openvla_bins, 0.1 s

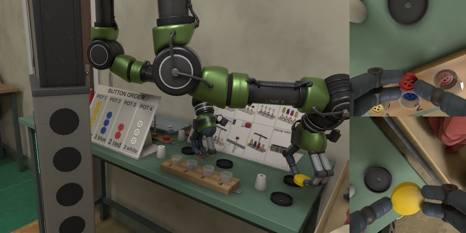R 320 161 709, -2 97 23, 31 23 -92, 33, tips 0 -26 129, 12 24 131, -12 24 131. L 91 132 936, -6 94 33, 37 32 -87, 12, tips 0 15 129, 12 -14 131, -12 -14 130. Base. Camera 429, 3 -96 -27

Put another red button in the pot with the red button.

128 128 128 128 128 128 36 128 128 128 128 128 128 128 128 128 130 132 119 128 128 128 0 128 128 128 128 128 128 128 128 128 128 128 128
